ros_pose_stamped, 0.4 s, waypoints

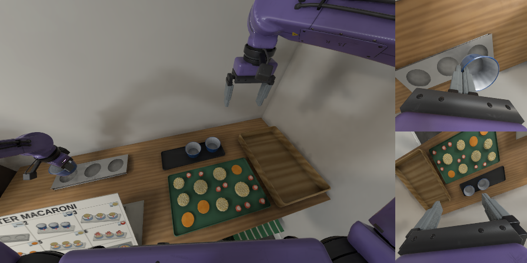R 467 -160 1278, 0 0 -100, 0 100 0, 94. L 429 596 946, 5 17 -98, 30 94 18, 5. Base. Head -2 49. Camera 128 -2 1530, 65 -3 -76, -4 -100 0
right_pose: {position: {x: 0.4674, y: -0.1597, z: 1.2777}, orientation: {x: -0.001, y: 1.000, z: 0.000, w: 0.000}}
right_gripper: {position: 0.0940}
left_pose: {position: {x: 0.4291, y: 0.5959, z: 0.9464}, orientation: {x: 0.153, y: 0.984, z: 0.088, w: 0.013}}
left_gripper: {position: 0.0047}
base: {forward: 0.0000, left: 0.0000, turn_left: 0.000}
head: {pan: -0.039, tilt: 0.860}

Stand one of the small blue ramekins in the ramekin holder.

right_pose: {position: {x: 0.4671, y: -0.1604, z: 1.2778}, orientation: {x: -0.001, y: 1.000, z: 0.000, w: 0.000}}
left_pose: {position: {x: 0.4226, y: 0.6342, z: 0.9244}, orientation: {x: 0.148, y: 0.984, z: 0.093, w: 0.013}}
left_gripper: {position: 0.0000}
